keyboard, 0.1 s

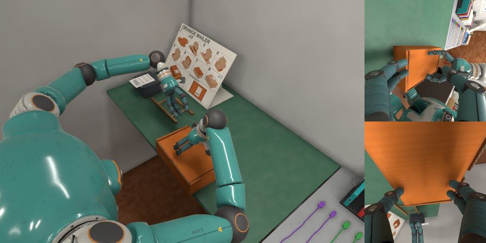R 45 744 627, -29 90 33, -83 -7 -55, 91, tips 0 -53 145, 12 56 147, -12 53 147. L 15 681 759, 46 62 -63, 40 -78 -48, 69, tips 0 43 145, 12 -43 146, -12 -42 147. Base. Camera 840, 2 70 71, 100 -2 0

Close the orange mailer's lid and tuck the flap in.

R> r1 k1 j1 x2 thumb 0 1 0 L> x1
